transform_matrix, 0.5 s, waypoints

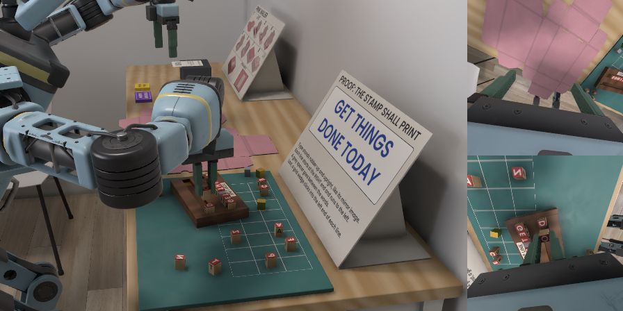R 448 -320 80, 0 1 -100, -100 4 0, 17. L 519 137 273, 0 0 -100, 0 -100 0, 110. Base. Camera 74 -1271 620, 38 83 -41, 91 -42 1
right matrix: -0.036 -0.999 0.003 0.448 -0.999 0.036 0.007 -0.320 -0.007 -0.003 -1.000 0.080; gripper: 0.017
left matrix: 1.000 0.000 0.000 0.519 0.000 -1.000 0.000 0.137 0.000 0.000 -1.000 0.273; gripper: 0.110
base: 0.000 0.000 0.000

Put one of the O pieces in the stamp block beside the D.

right matrix: -0.037 -0.999 0.005 0.448 -0.999 0.037 0.005 -0.321 -0.005 -0.005 -1.000 0.054; gripper: 0.015
